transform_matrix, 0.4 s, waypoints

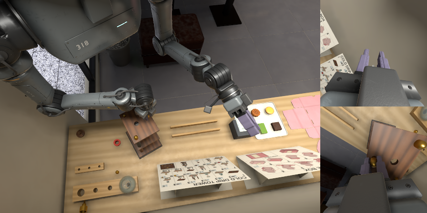R 223 26 345, 1 0 -100, 26 -96 0, 19. L 570 212 605, 96 -7 -28, 13 -76 63, 26. Base. Camera 524 -138 1164, -33 27 -90, 62 78 0
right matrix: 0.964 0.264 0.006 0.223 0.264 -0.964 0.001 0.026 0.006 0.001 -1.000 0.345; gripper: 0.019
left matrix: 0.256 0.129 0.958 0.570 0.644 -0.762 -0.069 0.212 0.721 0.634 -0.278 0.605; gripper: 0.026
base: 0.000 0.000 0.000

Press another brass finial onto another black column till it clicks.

right matrix: 0.964 0.264 -0.002 0.223 0.264 -0.964 0.003 0.026 -0.002 -0.004 -1.000 0.333; gripper: 0.009
left matrix: 0.256 0.129 0.958 0.570 0.644 -0.762 -0.069 0.212 0.721 0.635 -0.278 0.605
